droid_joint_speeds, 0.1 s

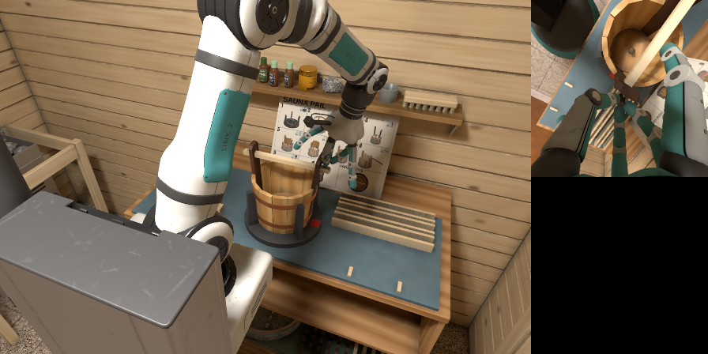R joints 22 18 106 15 62 -12, 526 -127 278, 0 24 -97, 95 -30 -8, 8, tips 0 -12 146, 89 -29 145, 8 11 146, -6 8 145, -94 -31 144. Torso joints 687. Base. Camera -260 -273 819, 73 31 -61, 38 -92 -1

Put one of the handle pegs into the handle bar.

[-0.03, 0.07, 0.00, 0.01, -0.08, 0.00, 1.00, 0.000, 0.000, 0.000, 0.000, 0.000, 0.000, 0.000, 0.000, 0.000, 0.000, 0.000, 0.000, 0.000, 0.000, 0.000, 0.000, 0.000, 0.000, 0.00]
